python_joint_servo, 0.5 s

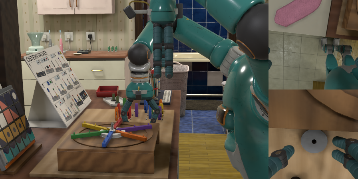R joints 140 70 -106 123 109 -71 71, 416 -151 59, 0 -1 -100, 100 4 0, 58, tips 0 -38 145, 12 37 147, -12 37 147. L joints 168 94 -97 108 -48 116 -35, 344 296 324, 0 0 -100, 0 -100 0, 126, tips 0 75 145, 12 -74 147, -12 -74 147. Torso joints 393. Base. Camera 353 1223 466, 6 -98 -20, -100 -6 -2
right.servo_j([2.438, 1.221, -1.857, 2.148, 1.907, -1.235, 1.247])
right.gripper.move(0.058)
right.move_thumb(0.000, -0.038, 0.145)
right.move_index(0.012, 0.037, 0.147)
right.move_middle(-0.012, 0.037, 0.147)
left.servo_j([2.940, 1.640, -1.690, 1.887, -0.840, 2.024, -0.613])
left.gripper.move(0.126)
left.move_thumb(0.000, 0.075, 0.145)
left.move_index(0.012, -0.074, 0.147)
left.move_middle(-0.012, -0.074, 0.147)
torso.move(0.393)
base.move(0.000, 0.000, 0.000)

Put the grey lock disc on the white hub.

right.servo_j([2.403, 1.211, -1.869, 2.158, 1.864, -1.204, 1.264])
right.move_thumb(0.000, -0.038, 0.146)
right.move_index(0.012, 0.038, 0.147)
right.move_middle(-0.012, 0.038, 0.147)
